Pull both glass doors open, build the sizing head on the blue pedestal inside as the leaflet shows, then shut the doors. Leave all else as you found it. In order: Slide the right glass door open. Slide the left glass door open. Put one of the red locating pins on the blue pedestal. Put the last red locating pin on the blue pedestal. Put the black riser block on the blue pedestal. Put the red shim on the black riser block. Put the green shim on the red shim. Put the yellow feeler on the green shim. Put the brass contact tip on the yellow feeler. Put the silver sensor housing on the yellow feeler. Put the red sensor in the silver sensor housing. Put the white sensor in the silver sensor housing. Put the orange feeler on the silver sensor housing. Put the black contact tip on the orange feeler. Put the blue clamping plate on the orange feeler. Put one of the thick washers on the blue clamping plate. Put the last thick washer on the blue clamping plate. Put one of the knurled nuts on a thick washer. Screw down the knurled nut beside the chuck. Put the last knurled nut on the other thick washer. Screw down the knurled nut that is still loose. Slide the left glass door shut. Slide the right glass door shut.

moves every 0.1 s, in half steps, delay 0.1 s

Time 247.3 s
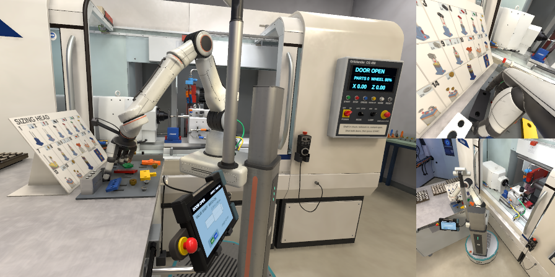C512 R399583451468594489466500594061t522511677i521624678m508562605r486557594l470555585e489450477

Rt500498500i500490500
Rt500506500i500494500m500500499r500500499l500500499
Rt501516499i501486499m501500496r500500496l500500496
Rt501526498i502480498m501500495l501500496
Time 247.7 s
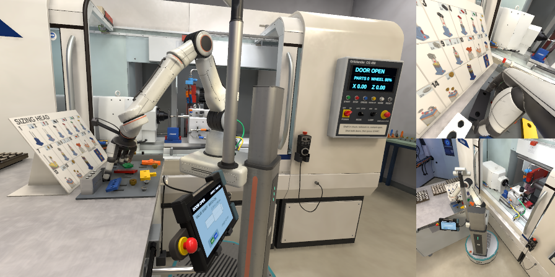C512 R399583451468594489466500594057t521512677i521619678m508562605r486557593l470555584e489450477

Rm500500495r500500496l501501496
Rt501526498i502477498m500500495r500500496l501501496
Rm500500496r500500496
R501494502m500500496r500501496l500501497
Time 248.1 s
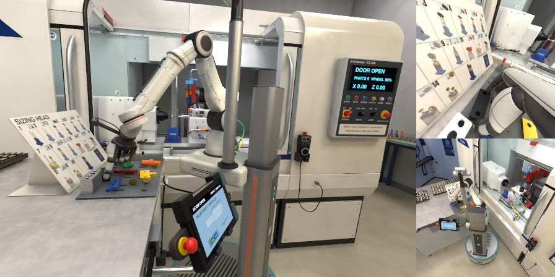C512 R399583451468594488466500594055t521514677i521619678m509562598r486557587l470556578e489450477

R501486502m500500496r499501496l500501497
R501476502m500500496r499501496l500501497
R501466502m500500496r499501497l500501497
R501464502
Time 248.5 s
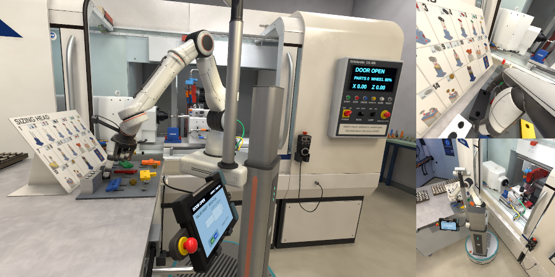C512 R399580451468594488466500594055t521514677i521619678m509562593r486557582l470558574e490449478

R501468502m500501497r500502498l500501498
R501474502
R501480502
R501486502m500501500r499502499l500501500
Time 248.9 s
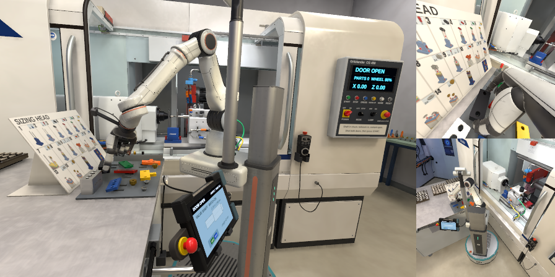C512 R399574451468594489466500594056t521514677i521619678m509563589r486559580l469559572e493447481

hold
hold
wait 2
R501478502
R504458507
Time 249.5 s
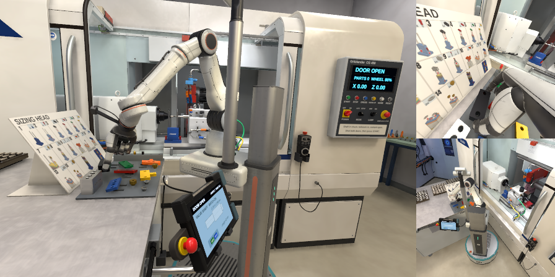C512 R399573451468594489466500594056t521514677i521619678m509564589r485561580l468560572e494447482

R510440529500508500500
R513438554500516500500
R519442584500524500500
R525454608500532500500
